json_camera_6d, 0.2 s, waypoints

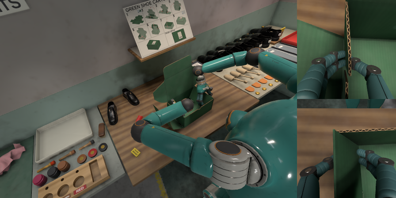R 401 28 1010, 34 89 31, -84 44 -32, 43, tips 0 -27 145, 12 31 147, -12 36 147. L 175 106 997, -12 31 94, 84 -47 26, 0, tips 0 7 145, 12 -8 146, -12 -7 146. Base. Camera 824, -14 -70 -70
{"right": {"position": [0.401, 0.028, 1.010], "rotation": [0.417, 0.153, -0.896, -0.841, 0.438, -0.317], "gripper": 0.043, "thumb": [0.000, -0.027, 0.145], "index": [0.012, 0.031, 0.147], "middle": [-0.012, 0.036, 0.147]}, "left": {"position": [0.175, 0.106, 0.997], "rotation": [-0.528, -0.825, 0.201, 0.840, -0.473, 0.265], "gripper": 0.000, "thumb": [0.000, 0.007, 0.145], "index": [0.012, -0.008, 0.146], "middle": [-0.012, -0.007, 0.146]}, "base": [0.000, 0.000, 0.000]}

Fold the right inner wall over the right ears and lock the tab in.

{"right": {"position": [0.404, 0.027, 1.012], "rotation": [0.418, 0.150, -0.896, -0.836, 0.450, -0.315], "gripper": 0.039, "thumb": [0.000, -0.024, 0.145], "index": [0.012, 0.031, 0.147], "middle": [-0.012, 0.035, 0.147]}, "left": {"position": [0.176, 0.112, 1.001], "rotation": [-0.526, -0.825, 0.207, 0.842, -0.470, 0.266], "gripper": 0.000, "thumb": [0.000, -0.016, 0.132], "index": [0.012, 0.013, 0.134], "middle": [-0.012, 0.011, 0.138]}, "base": [0.000, 0.000, 0.000]}
